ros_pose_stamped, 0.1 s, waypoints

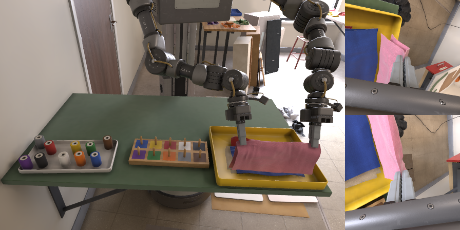R 672 -31 156, 58 -6 -81, 77 -28 57, 2. L 753 194 157, 52 -24 -82, 77 -28 57, 2. Base. Camera 1175 -445 664, -79 26 -55, 30 95 1
right_pose: {position: {x: 0.6723, y: -0.0307, z: 0.1562}, orientation: {x: 0.766, y: 0.564, z: 0.226, w: 0.208}}
right_gripper: {position: 0.0022}
left_pose: {position: {x: 0.7527, y: 0.1938, z: 0.1573}, orientation: {x: 0.784, y: 0.542, z: 0.154, w: 0.260}}
left_gripper: {position: 0.0022}
base: {forward: 0.0000, left: 0.0000, turn_left: 0.000}

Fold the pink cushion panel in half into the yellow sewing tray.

right_pose: {position: {x: 0.6716, y: -0.0304, z: 0.1567}, orientation: {x: 0.765, y: 0.564, z: 0.229, w: 0.210}}
right_gripper: {position: 0.0008}
left_pose: {position: {x: 0.7528, y: 0.1935, z: 0.1580}, orientation: {x: 0.784, y: 0.541, z: 0.154, w: 0.260}}
left_gripper: {position: 0.0000}
base: {forward: -0.0002, left: 0.0000, turn_left: 0.000}
